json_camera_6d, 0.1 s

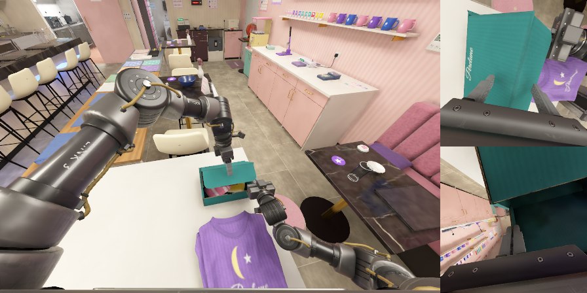R 158 146 720, -18 -47 87, -98 10 -15, 2. L 34 91 665, 15 84 52, 19 49 -85, 78. Base. Head 0 45. Camera 758, 0 -71 -71
{"right": {"position": [0.158, 0.146, 0.720], "rotation": [0.022, 0.878, 0.478, -0.984, 0.105, -0.146], "gripper": 0.002}, "left": {"position": [0.034, 0.091, 0.665], "rotation": [0.971, -0.224, 0.085, 0.189, 0.494, -0.849], "gripper": 0.078}, "base": [0.000, 0.000, 0.000], "head": [0.001, 0.785]}

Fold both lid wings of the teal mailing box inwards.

{"right": {"position": [0.159, 0.146, 0.720], "rotation": [0.016, 0.876, 0.482, -0.983, 0.101, -0.151], "gripper": 0.000}, "left": {"position": [0.035, 0.098, 0.670], "rotation": [0.969, -0.230, 0.092, 0.197, 0.493, -0.847], "gripper": 0.078}, "base": [0.000, 0.000, 0.000], "head": [0.002, 0.785]}
